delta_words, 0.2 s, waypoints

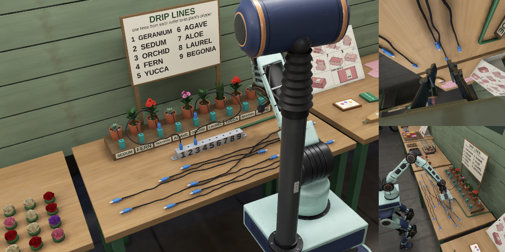R 389 880 1480, 56 76 33, -44 -7 90, 34. Base. Camera 984, -4 52 85, 100 8 0

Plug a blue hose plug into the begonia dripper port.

R right 30 down 27 away 28 tipnear 1 ccw 4 tipright 5
